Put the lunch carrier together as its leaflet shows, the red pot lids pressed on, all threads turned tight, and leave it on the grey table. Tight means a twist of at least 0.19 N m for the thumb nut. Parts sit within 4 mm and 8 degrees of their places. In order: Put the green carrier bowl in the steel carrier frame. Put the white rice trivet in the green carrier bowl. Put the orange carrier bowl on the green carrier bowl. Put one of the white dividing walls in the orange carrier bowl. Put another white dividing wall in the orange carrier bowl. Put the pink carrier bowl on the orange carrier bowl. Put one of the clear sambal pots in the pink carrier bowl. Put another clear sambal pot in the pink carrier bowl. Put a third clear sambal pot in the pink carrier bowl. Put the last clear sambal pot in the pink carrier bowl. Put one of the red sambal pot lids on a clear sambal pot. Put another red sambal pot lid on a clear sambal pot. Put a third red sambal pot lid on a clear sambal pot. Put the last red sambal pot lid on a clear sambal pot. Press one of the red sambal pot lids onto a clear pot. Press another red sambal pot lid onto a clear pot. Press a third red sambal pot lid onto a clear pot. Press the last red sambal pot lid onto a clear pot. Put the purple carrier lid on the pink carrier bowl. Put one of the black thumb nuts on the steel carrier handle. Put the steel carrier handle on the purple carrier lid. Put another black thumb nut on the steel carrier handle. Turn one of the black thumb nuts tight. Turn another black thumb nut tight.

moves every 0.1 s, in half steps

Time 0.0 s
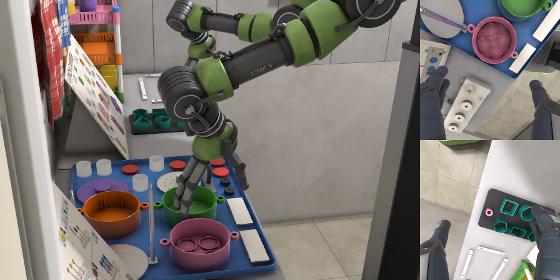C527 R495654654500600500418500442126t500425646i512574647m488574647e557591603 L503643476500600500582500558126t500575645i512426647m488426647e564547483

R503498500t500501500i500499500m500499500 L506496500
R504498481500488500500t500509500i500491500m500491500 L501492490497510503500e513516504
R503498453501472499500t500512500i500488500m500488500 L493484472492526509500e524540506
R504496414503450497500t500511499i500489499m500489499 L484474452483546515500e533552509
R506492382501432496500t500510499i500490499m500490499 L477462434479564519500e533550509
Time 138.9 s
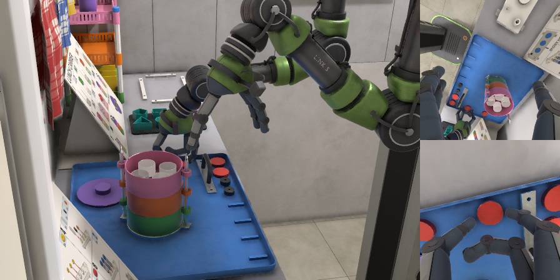C527 R480684582503600500600497505021t500468645i512533647m488478598e578610603 L509614483500600500416500446126t500579643i512422644m488421644e593610495

R503516500
R501510499
hold
R503502500
Rt500499501
Rt500498501
hold
Rt500497501
Rt500496500
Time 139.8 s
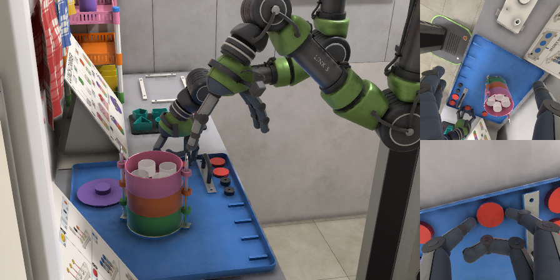C527 R480685582502600500600498505020t500468646i512533647m488478598e578610603 L509614483500600500416500446126t500579643i512422644m488421644e593610495

hold
hold
Rt500497500
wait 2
Rt500503501i500497501
Rt500502501i500497500
R503500500i500497500
Ri500496500
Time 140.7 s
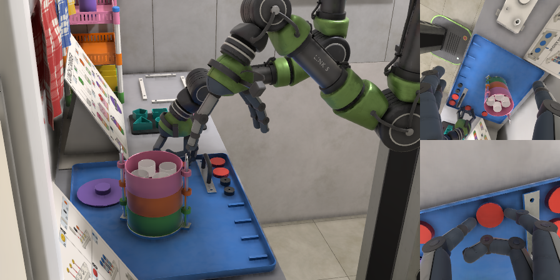C527 R479685582502600500600498505018t500469646i512530647m488478598e578610603 L509614483500600500416500446126t500579643i512422644m488421644e593610495

hold
Ri500497500
Ri500496500
hold
Ri500496499
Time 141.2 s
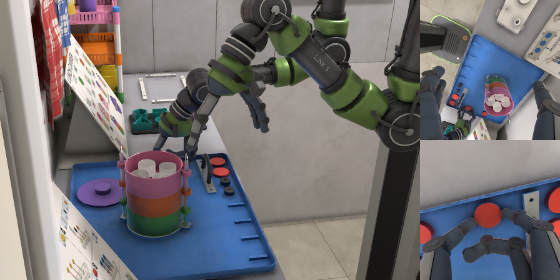C527 R480685582502600500600498505016t500469646i512526647m488478598e578610603 L509614483500600500416500446126t500579643i512422644m488421644e593610495

Ri500495499
Ri500496499
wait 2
R503492500i500498500
R503480497500498500500
R498456487500496500500
R495432473500492500500i500497499
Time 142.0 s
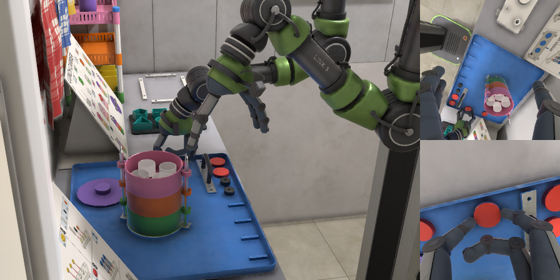C527 R480683581502600501600498506016t500468646i512525647m488478598e578610604 L509614483500600500416500446126t500579643i512422644m488421644e593610495

R491410451500488500500t500502501
R486394430500484500500
R481388406500480500500
R478390389499478499500i500498500
R475394375499478499500
